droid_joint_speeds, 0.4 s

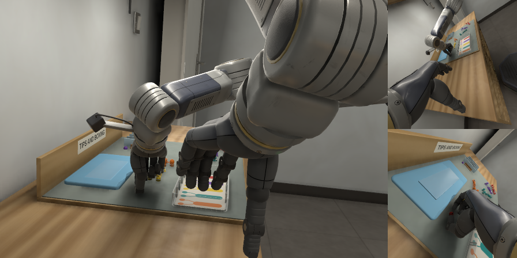R joints -24 73 -81 34 44 -107 130, 540 38 10, 1 -4 -100, 27 -96 4, 8, tips 18 31 107, 18 63 108, 7 44 74, -10 40 66, -22 39 59. L joints 15 107 113 91 -95 -115 -165, 349 394 145, 8 -18 -98, -40 89 -20, 96, tips 15 12 123, 21 -106 124, 4 -106 125, -13 -107 122, -28 -104 102. Torso joints 509. Base. Camera 358 780 313, 10 -97 -21, -99 -11 8

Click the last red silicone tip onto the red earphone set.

[-0.01, -0.01, 0.00, -0.03, -0.01, 0.02, 0.00, 0.92, 0.000, 0.000, 0.000, 0.000, 0.000, 0.000, 0.000, 0.000, 0.000, 0.000, 0.000, 0.000, 0.000, 0.000, 0.000, 0.00, 0.00, 0.00, 0.00, 0.00, 0.00, 0.00, 0.00, 0.000, 0.000, 0.000, 0.000, 0.000, 0.000, 0.000, 0.000, 0.000, 0.000, 0.000, 0.000, 0.000, 0.000, 0.000, 0.000, 0.000, 0.000, 0.000]
